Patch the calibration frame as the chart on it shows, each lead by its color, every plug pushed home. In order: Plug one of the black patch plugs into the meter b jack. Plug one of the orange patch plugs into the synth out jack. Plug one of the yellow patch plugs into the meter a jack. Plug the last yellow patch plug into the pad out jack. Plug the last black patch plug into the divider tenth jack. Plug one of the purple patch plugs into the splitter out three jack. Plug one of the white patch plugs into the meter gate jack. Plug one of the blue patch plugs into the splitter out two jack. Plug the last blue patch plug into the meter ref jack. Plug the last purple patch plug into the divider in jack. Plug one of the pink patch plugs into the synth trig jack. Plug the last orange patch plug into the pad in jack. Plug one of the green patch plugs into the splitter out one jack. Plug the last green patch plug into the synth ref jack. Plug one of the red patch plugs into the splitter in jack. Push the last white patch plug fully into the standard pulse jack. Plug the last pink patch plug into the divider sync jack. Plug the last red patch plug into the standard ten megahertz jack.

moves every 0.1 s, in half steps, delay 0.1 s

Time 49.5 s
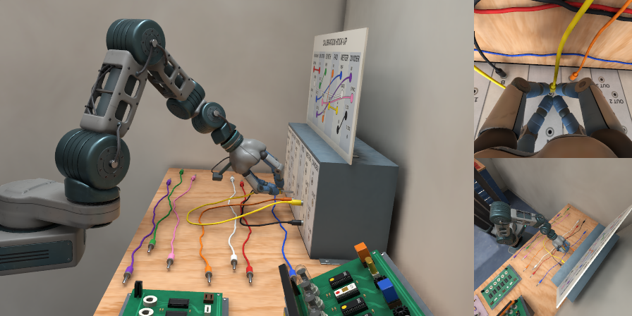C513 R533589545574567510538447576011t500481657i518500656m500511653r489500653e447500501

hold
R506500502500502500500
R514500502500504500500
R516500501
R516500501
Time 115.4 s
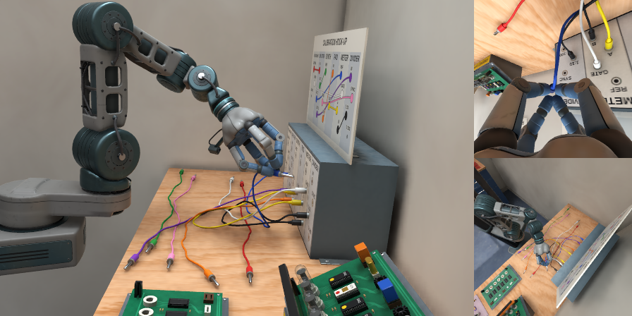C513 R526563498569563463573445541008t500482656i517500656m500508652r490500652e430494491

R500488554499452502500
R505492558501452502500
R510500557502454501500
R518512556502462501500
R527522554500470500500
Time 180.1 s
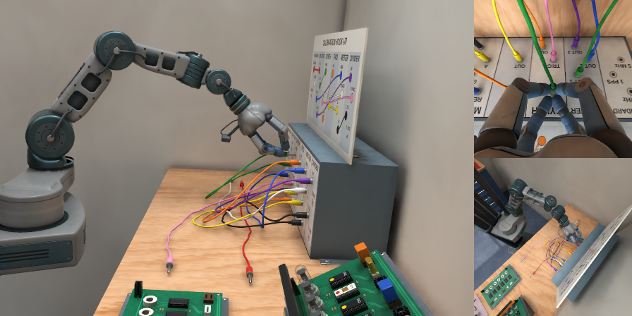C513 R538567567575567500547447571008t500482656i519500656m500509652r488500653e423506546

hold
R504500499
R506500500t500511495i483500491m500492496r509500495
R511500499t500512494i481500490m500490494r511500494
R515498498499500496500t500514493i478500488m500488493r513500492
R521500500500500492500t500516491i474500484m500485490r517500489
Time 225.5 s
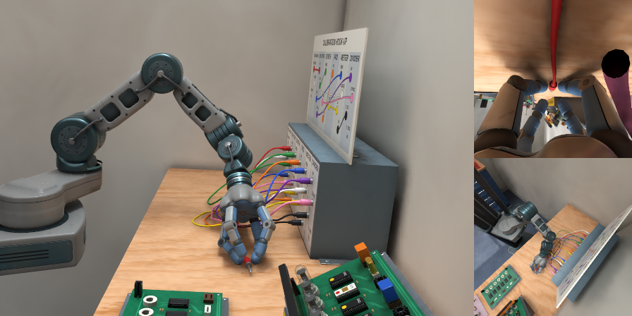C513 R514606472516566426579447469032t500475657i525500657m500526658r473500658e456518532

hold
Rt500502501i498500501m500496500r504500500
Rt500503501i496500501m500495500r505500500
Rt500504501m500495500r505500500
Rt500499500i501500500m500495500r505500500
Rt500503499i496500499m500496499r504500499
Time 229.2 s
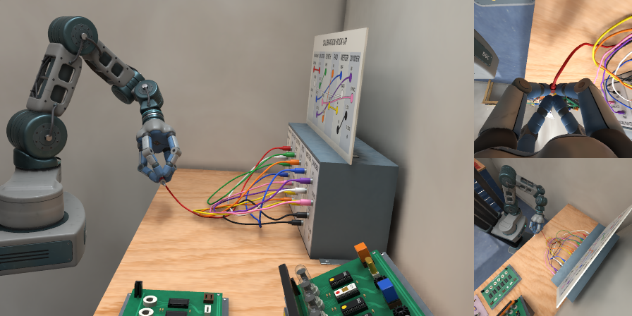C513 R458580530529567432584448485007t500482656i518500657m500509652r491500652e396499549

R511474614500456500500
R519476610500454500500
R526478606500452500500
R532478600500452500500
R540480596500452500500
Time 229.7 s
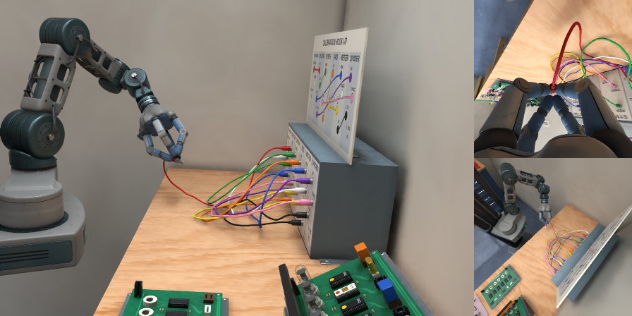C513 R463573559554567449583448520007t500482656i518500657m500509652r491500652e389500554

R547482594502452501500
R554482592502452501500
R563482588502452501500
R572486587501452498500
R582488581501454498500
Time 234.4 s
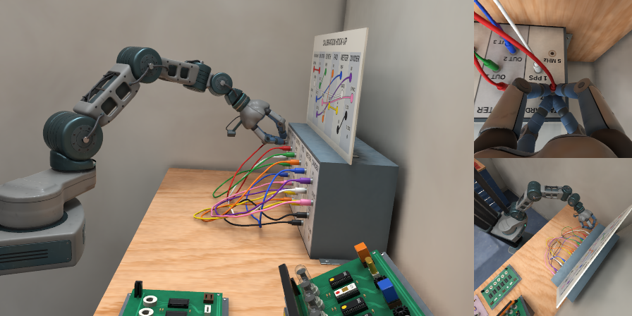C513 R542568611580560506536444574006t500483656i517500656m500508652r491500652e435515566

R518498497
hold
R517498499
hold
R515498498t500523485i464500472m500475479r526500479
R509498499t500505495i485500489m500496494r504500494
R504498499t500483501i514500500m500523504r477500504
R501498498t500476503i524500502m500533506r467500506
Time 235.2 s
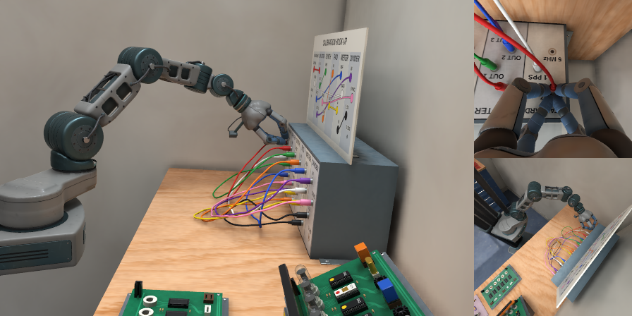C513 R543568611581559507535443574007t500482655i517500656m500509652r491500652e436515565

R492498498t500475503i527500502m500530506r469500506
R494492494t500487501i517500501m500528505r470500506
R492490491500502500500t500497500i506500500m500523503r473500504
R484486491499502502500m500519503r475500504
R473482492499502504500t500502500i499500500m500514502r479500503
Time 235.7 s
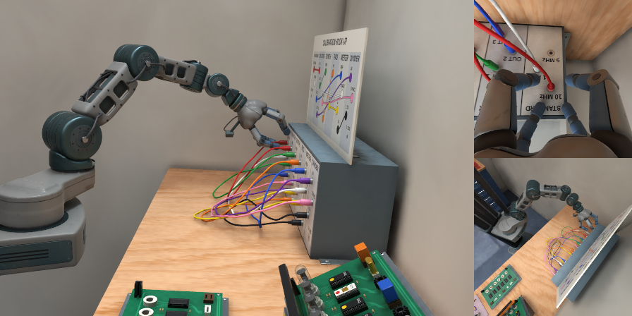C513 R539567611581558507535442574065t500456657i543500657m500541656r464500655e433513565

R464478493500500506500m500500501r485500502
R454474494499500510500m500492500r499500501
R447468494499500516500m500490499r510500500
R441464495497500522500r513500499e470484489
R440458490498500527500
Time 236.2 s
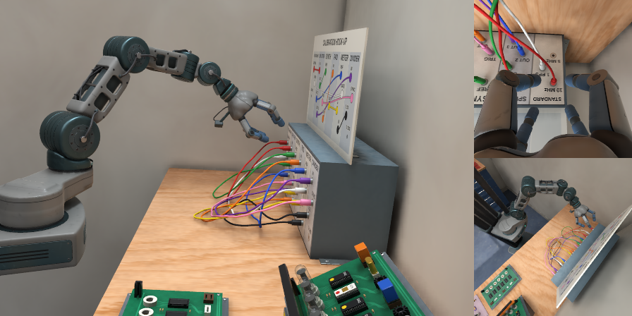C513 R529561609577564506539445574068t500458657i542500657m500545658r448500658e426508562

R442454484498502529500
R448452480497502530500
R451452477497502530500
R453450475499504525500r501500500
R462454474499506516500
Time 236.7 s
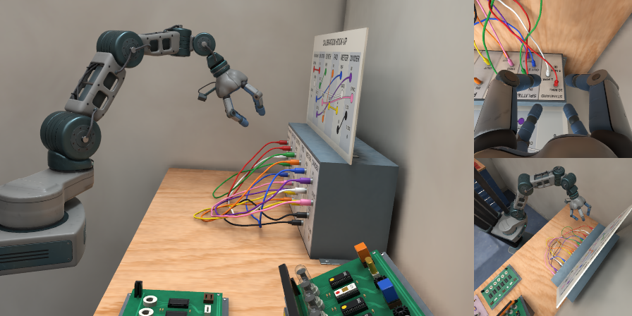C513 R514549605559581504552458575065t500458657i542500657m500542657r457500657e424505560

R470464470500506508500e538506505
R488484469501506504500e530494484
R513506472499506502500e515486471
R522520482e504484472
R521524494e503486478
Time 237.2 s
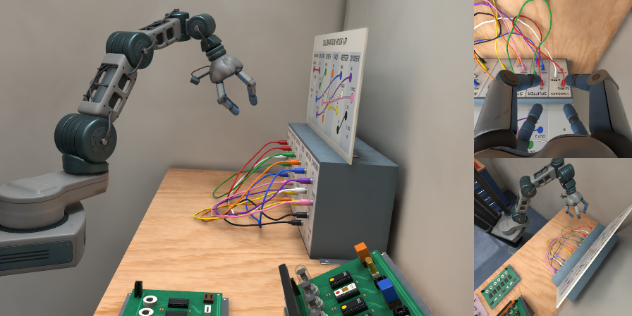C513 R509542598553585502558462572065t500458657i542500657m500542657r458500657e430505558

R514516496e503490484
R507506498e502494492
Re501498498
hold
hold
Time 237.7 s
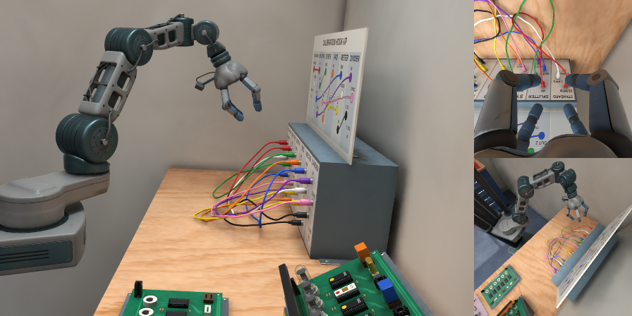C513 R512545598553585501558463572065t500458657i542500657m500542657r458500657e430503555

hold
R500500500
hold
hold
hold
hold
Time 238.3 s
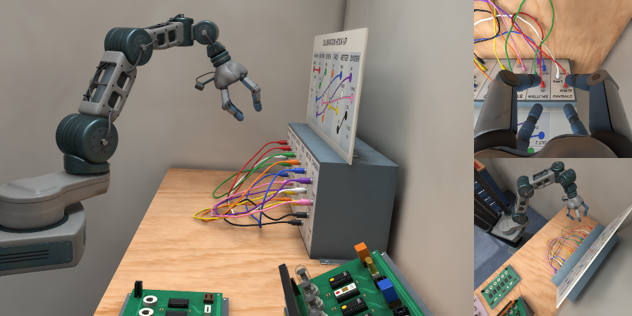C513 R512545598553585501558463572065t500458657i542500657m500542657r458500657e430503555

hold
hold
hold
hold
hold
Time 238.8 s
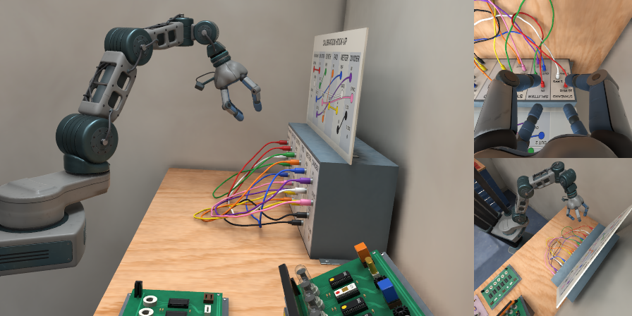C513 R512545598553585501558463572065t500458657i542500657m500542657r458500657e430503555

done
